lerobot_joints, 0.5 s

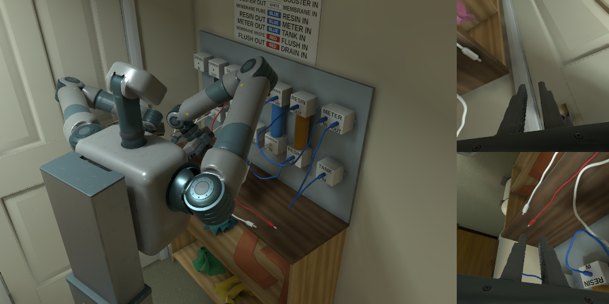R joints 118 -10 -112 113 -71 93 13, 425 -2 222, 21 -56 -80, 97 19 12, 21. L joints 103 67 -123 130 -133 99 -59, 512 514 141, 30 61 -73, -83 54 11, 21. Torso joints 708. Base. Camera -527 -753 1042, 68 52 -52, 59 -80 -2
{"right_j1.pos": 118.3, "right_j2.pos": -9.8, "right_j3.pos": -112.3, "right_j4.pos": 113.4, "right_j5.pos": -70.8, "right_j6.pos": 92.7, "right_j7.pos": 12.8, "right_grip.pos": 17, "left_j1.pos": 102.8, "left_j2.pos": 66.9, "left_j3.pos": -122.8, "left_j4.pos": 130.4, "left_j5.pos": -133.3, "left_j6.pos": 98.9, "left_j7.pos": -58.8, "left_grip.pos": 17, "t1.pos": 708.0, "forward.pos": 0.0, "left.pos": 0.0, "turn_left.pos": 0.0}

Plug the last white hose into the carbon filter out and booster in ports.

{"right_j1.pos": 105.5, "right_j2.pos": -8.3, "right_j3.pos": -123.4, "right_j4.pos": 117.4, "right_j5.pos": -70.4, "right_j6.pos": 84.7, "right_j7.pos": 31.4, "right_grip.pos": 17, "left_j1.pos": 94.4, "left_j2.pos": 61.5, "left_j3.pos": -121.0, "left_j4.pos": 128.3, "left_j5.pos": -130.6, "left_j6.pos": 100.9, "left_j7.pos": -39.4, "left_grip.pos": 17, "t1.pos": 707.8, "forward.pos": -0.2, "left.pos": 0.0, "turn_left.pos": 0.0}
